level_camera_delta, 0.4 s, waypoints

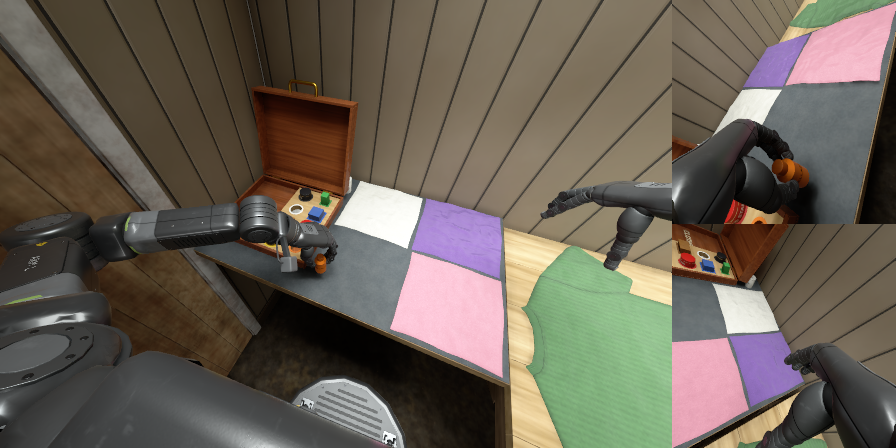R 425 329 260, 0 100 0, -29 0 96, 96, tips 15 -12 123, 21 106 124, 4 106 125, -13 107 122, -28 104 102. L -45 522 332, 0 100 0, -89 0 -45, 23, tips 15 -29 124, 24 -67 126, 7 -67 125, -10 -42 57, -22 -42 51. Base. Head 18 48. Camera 1431, 0 75 66, 100 0 0

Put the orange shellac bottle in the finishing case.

R500500500t500500500i500500500r500500500 L472471531500500500485t502484495i499510497m500507497r499499499l501501501 B500500500
